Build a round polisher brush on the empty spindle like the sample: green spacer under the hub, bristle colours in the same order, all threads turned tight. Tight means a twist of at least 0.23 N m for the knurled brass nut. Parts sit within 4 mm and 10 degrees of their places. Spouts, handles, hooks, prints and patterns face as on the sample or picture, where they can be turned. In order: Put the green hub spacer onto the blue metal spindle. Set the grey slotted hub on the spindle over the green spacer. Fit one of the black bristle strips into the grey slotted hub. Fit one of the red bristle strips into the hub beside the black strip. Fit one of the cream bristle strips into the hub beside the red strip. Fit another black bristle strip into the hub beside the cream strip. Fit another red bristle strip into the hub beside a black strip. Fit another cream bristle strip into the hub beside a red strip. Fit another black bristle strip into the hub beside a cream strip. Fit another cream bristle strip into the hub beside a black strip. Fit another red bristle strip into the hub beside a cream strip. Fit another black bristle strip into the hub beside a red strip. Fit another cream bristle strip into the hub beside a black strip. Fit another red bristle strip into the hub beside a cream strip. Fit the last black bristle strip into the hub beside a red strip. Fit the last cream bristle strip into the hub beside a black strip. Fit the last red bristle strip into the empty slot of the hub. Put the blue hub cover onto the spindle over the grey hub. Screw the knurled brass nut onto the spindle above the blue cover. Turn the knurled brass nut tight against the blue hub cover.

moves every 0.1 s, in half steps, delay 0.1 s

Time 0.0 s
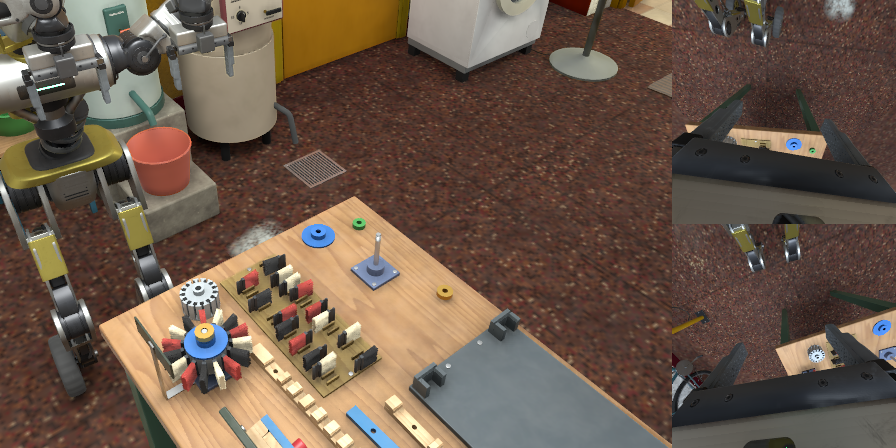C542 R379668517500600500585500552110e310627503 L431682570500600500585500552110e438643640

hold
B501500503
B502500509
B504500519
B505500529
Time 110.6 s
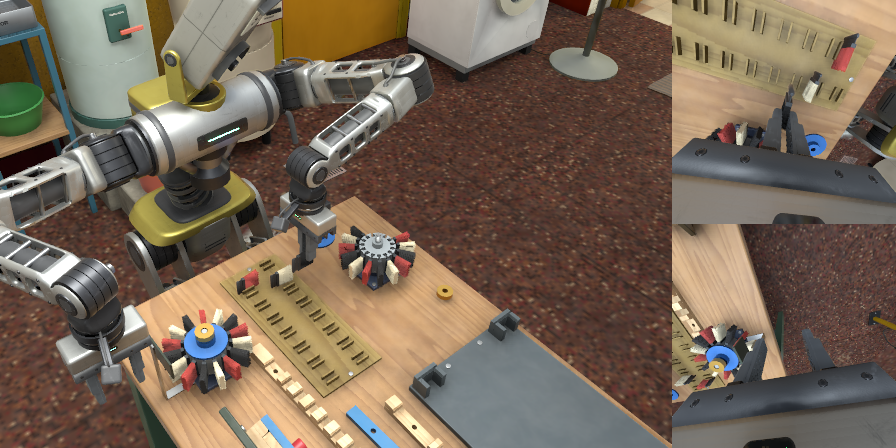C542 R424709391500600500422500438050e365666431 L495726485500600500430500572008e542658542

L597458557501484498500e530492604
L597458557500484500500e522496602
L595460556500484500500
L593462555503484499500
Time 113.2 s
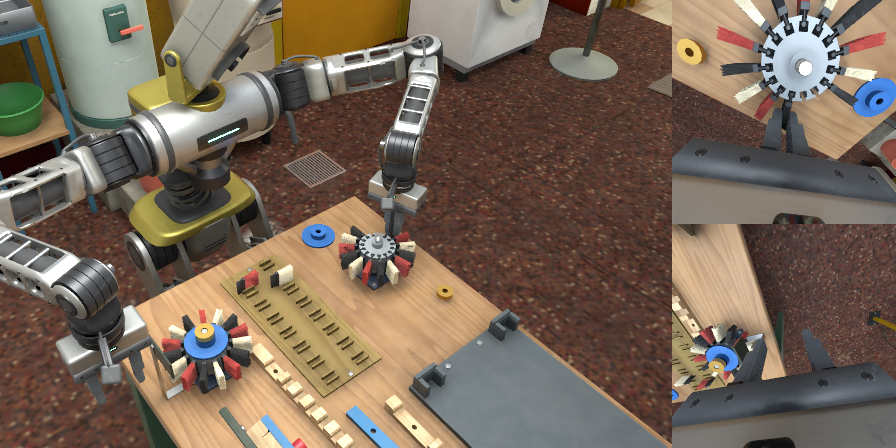C542 R424709391500600500422500438050e365666431 L535736509500600500415500553008e551669578

L500500500
L500500500500500500510
L500500500500500500507
hold
hold
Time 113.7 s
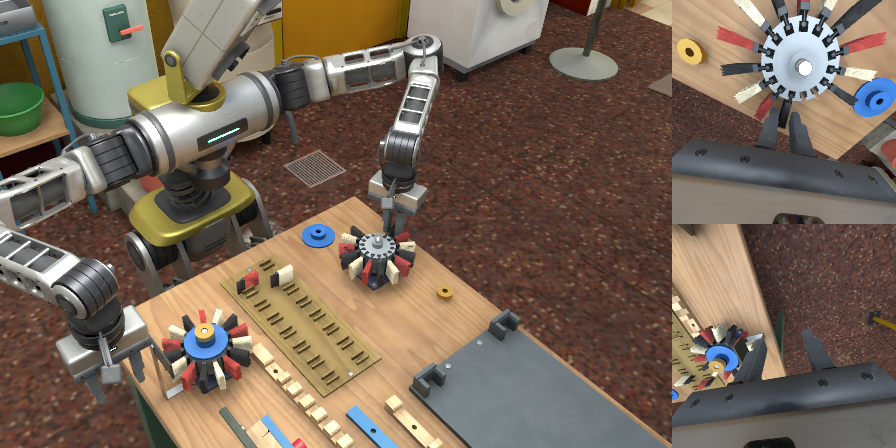C542 R424709391500600500422500438050e365666431 L535736509500600500415500553015e551669578

L500498500
L500488500
L498472499
L491448496
L477432491500504500503
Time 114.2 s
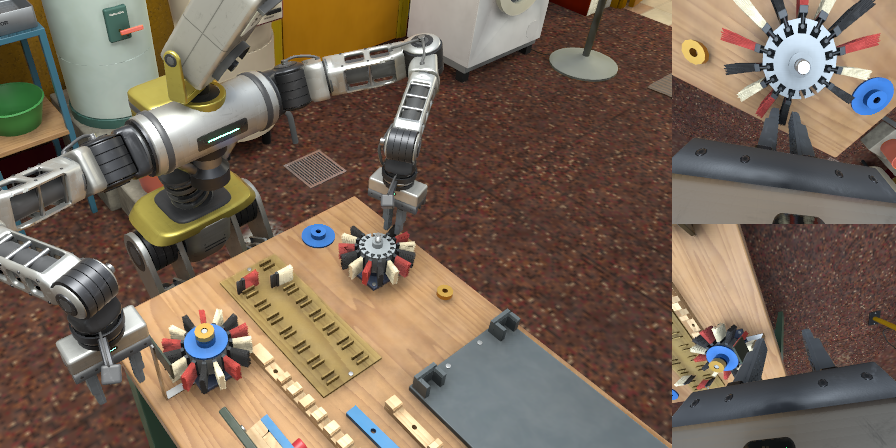C542 R424709391500600500422500438050e365666431 L535731508500600500415500553015e550667578

L446440480500510500500e491460467
L418464468500516500500
L401494461500518500500
L395518459500518500500
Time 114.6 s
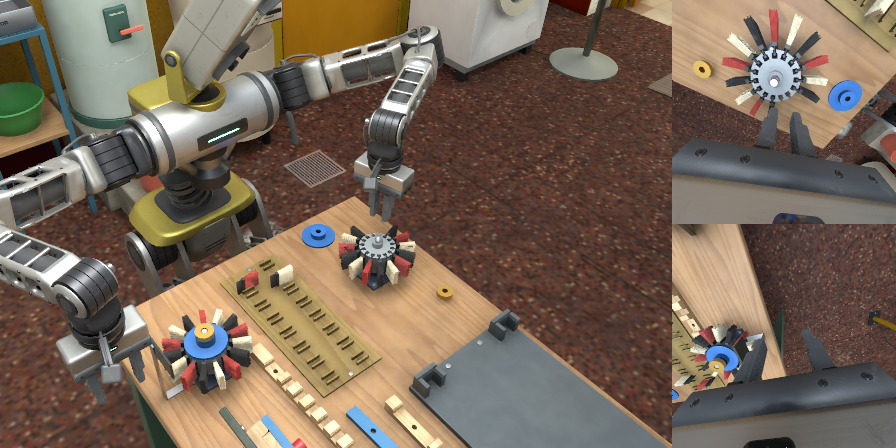C542 R424709391500600500422500438050e365666431 L522721503500600500420500560018e549660568

L395532459500518500500
L396536460500520500500e476492398
L396540460499520502500e467496397
L398540461499518502500e460502397
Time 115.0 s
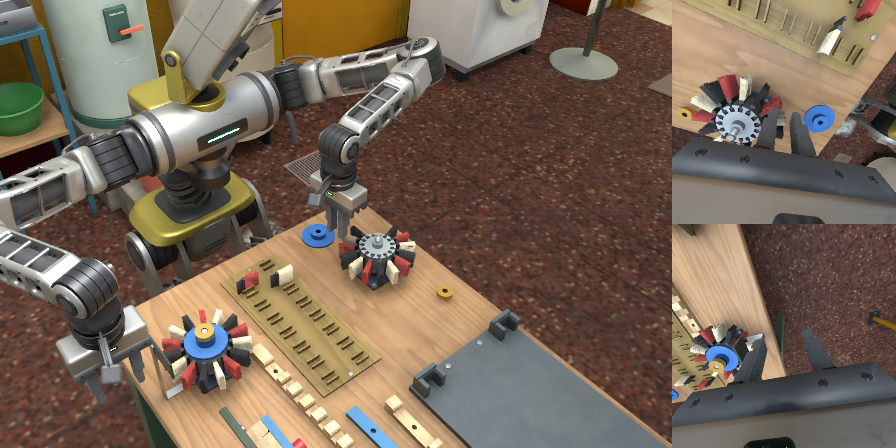C542 R424709391500600500422500438050e365666431 L499728495501600500429501571018e544658546

L409540463499516502500
L422538468500514500500
L449534479500508500500
L474526492499504502500
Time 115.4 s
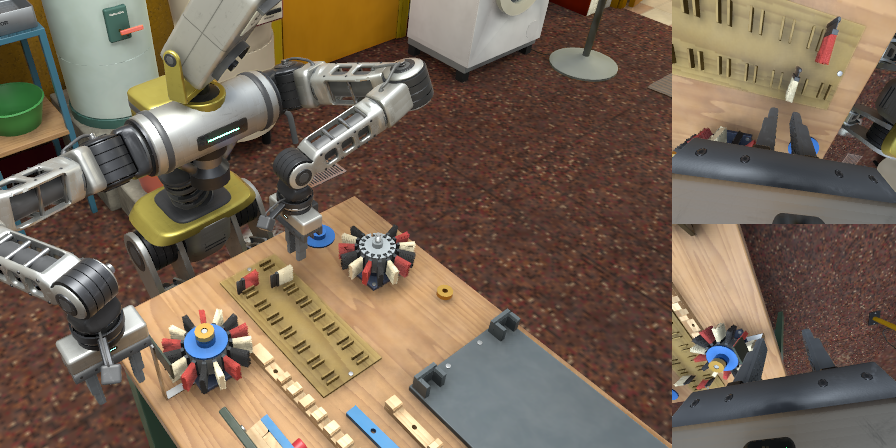C542 R424709391500600500422500438050e365666431 L481736487501600500438500578018e535661528

L492514497499502502500
hold
hold
hold
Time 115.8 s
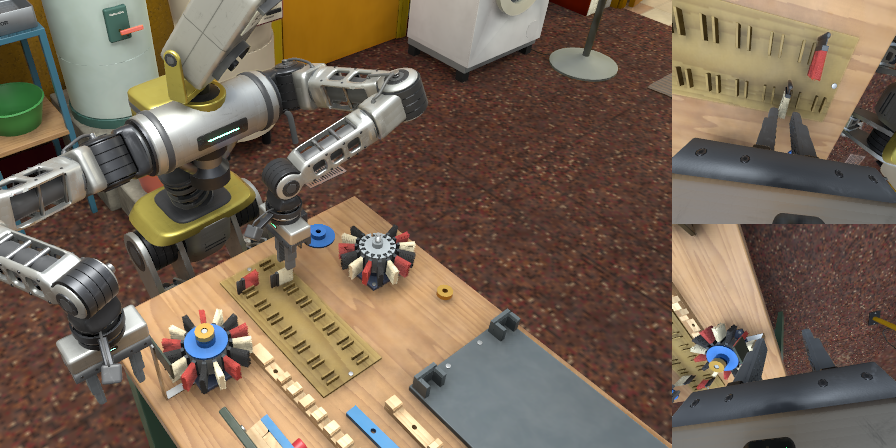C542 R424709391500600500422500438050e365666431 L479739487500600500438500579018e535662527

L501512498500504500500
L501526498500506500500
L501532498
L500530500500502500500
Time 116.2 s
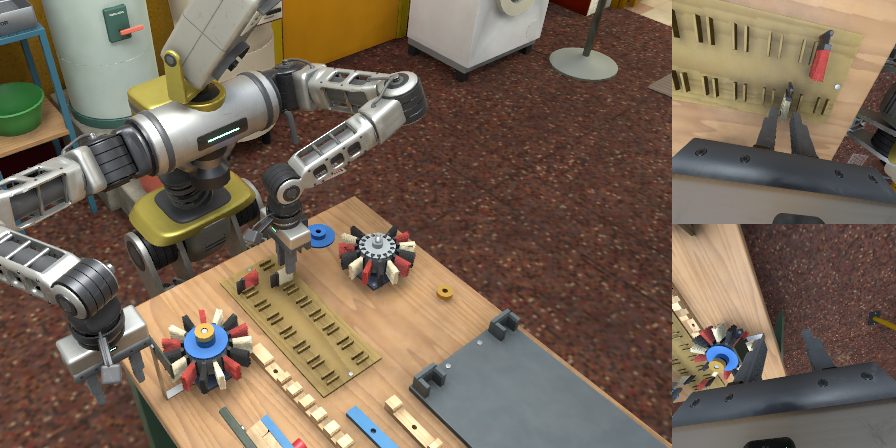C542 R424709391500600500422500438050e365666431 L479743486500600500441500580018e535665526

L500520500
L500510500500500500482
hold
hold
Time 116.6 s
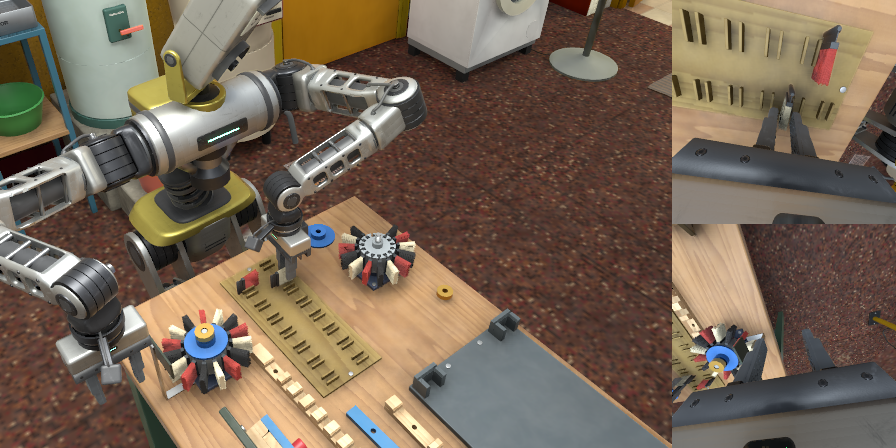C542 R424709391500600500422500438050e365666431 L479746486500600500441500581018e535667525

hold
hold
hold
hold
hold
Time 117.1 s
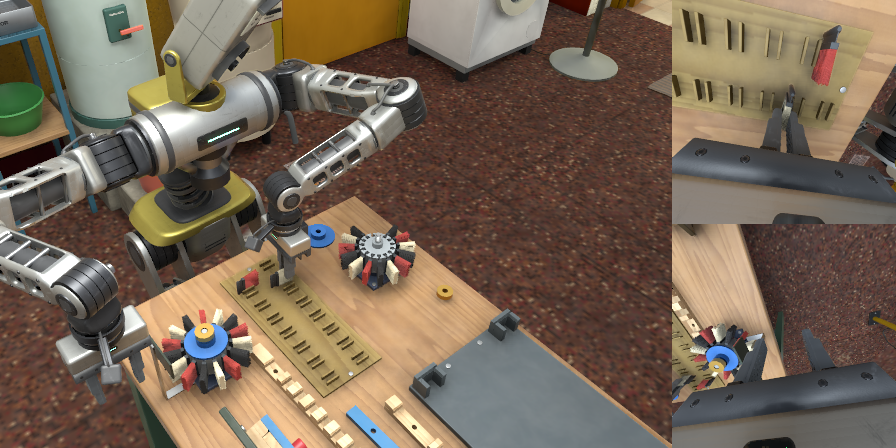C542 R424709391500600500422500438050e365666431 L479746486500600500441500581008e535667525

L500498500
L500486500
L505468503500498500500
L524446512500490500500
L546430522500480500500
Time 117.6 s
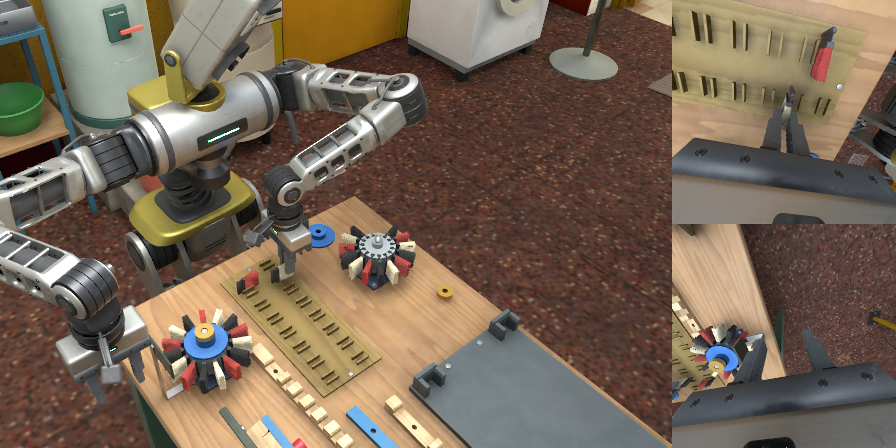C542 R424709391500600500422500438050e365666431 L481739487500600500439500579008e536663529

L573430536500468500500e538460589
L590438545500458500500e541468609
L601448551500452500500e539480619
L606454554503450499500
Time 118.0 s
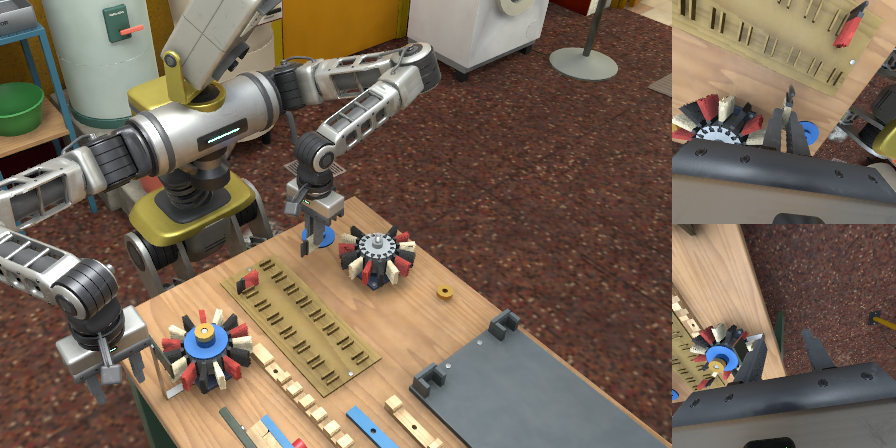C542 R424709391500600500422500438050e365666431 L499726496500600499419500558008e545657551

L608460555503450499500
L607468552501450498500
L601488548501454498500
L587510543501460498500
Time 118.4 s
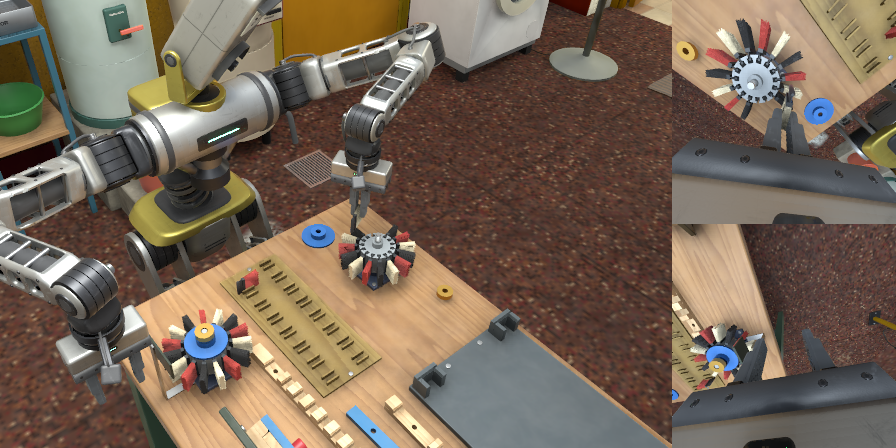C542 R424709391500600500422500438050e365666431 L521719507500600500403500526008e548660574

L557526527501476498500
L524530512500490500500
L506520502
hold
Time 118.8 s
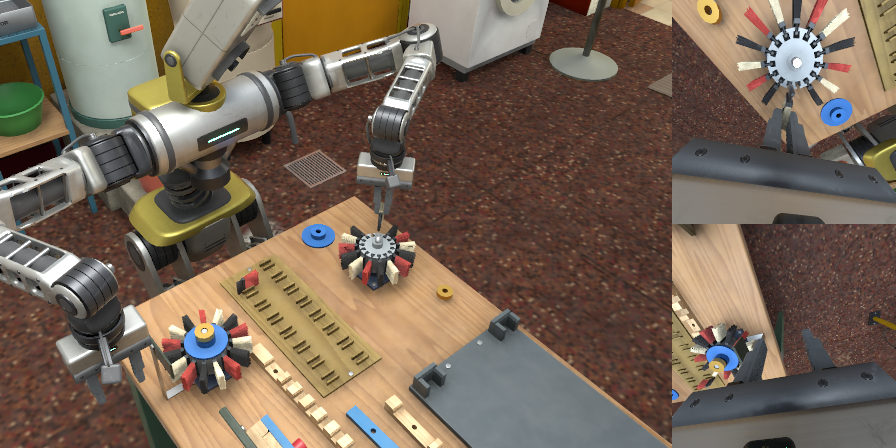C542 R424709391500600500422500438050e365666431 L528724511500600500401500515008e549664580

hold
L500500500
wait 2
L500508500500498500500
L501516498e499498497
L501522498
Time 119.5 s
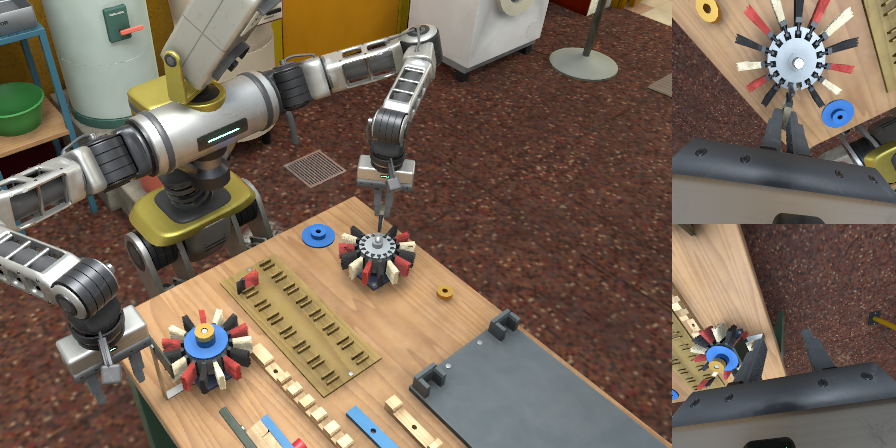C542 R424709391500600500422500438050e365666431 L529726511500600500401500514008e549664580

L500524500
L499534502
L500540500
L500534500
